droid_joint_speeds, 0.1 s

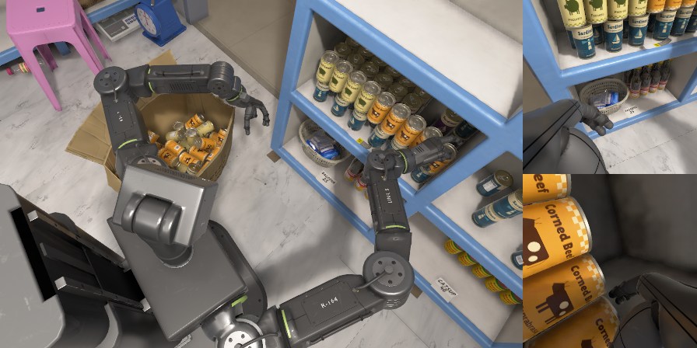R joints 103 18 -111 72 9 -71 83, 760 -141 654, 72 -48 -50, 61 9 79, 81, tips 13 -11 103, 20 89 104, 6 90 106, -8 34 55, -18 33 50. L joints 68 84 -58 123 94 -65 61, 438 265 540, -16 -55 -82, -95 -14 28, 69, tips 12 1 104, 19 -80 106, 5 -80 105, -8 -33 55, -18 -33 50. Torso joints 204. Base. Camera 68 -189 1364, 31 34 -89, 82 -57 7

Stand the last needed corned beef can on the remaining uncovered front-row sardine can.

[-0.05, -0.10, 0.02, -0.25, 0.00, 0.13, -0.03, 0.00, 0.000, 0.000, 0.000, 0.000, 0.000, 0.000, 0.000, 0.000, 0.000, 0.000, 0.000, 0.000, 0.000, 0.000, 0.000, 0.00, 0.00, 0.00, 0.00, 0.00, 0.00, 0.00, 0.15, 0.000, 0.000, 0.000, 0.000, 0.000, 0.000, 0.000, 0.000, 0.000, 0.000, 0.000, 0.000, 0.000, 0.000, 0.000, 0.000, 0.000, 0.000, 0.00]
